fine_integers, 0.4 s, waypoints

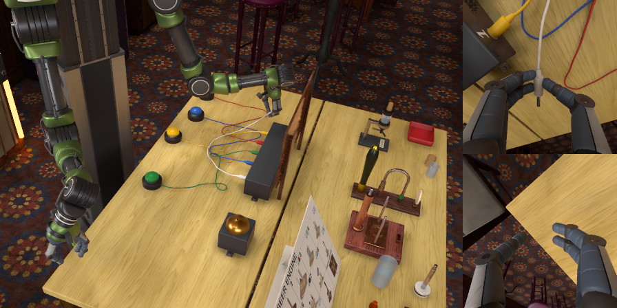R 503 -398 122, 0 0 -100, 0 100 0, 40, tips 0 -29 145, 12 28 147, -12 28 147. L 267 634 85, 3 3 -100, -99 11 -2, 8, tips 0 11 142, 12 -14 145, -12 -14 145. Base. Camera 1408 -619 1277, -56 51 -65, 63 77 7
50255,-39800,12213,27,31381,-22,3972,0,-2890,14546,1152,2792,14666,-1151,2792,14666,26735,63356,8486,-20656,23176,21,775,0,1101,14220,1151,-1369,14515,-1152,-1399,14484,0,0,0

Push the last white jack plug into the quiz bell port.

50228,-39822,12208,28,31377,-3,3999,0,-2902,14497,1151,2804,14617,-1151,2804,14617,29766,51740,8557,-17405,24952,-389,0,0,-1475,12737,1152,1131,13315,-1151,948,13388,5,4,0
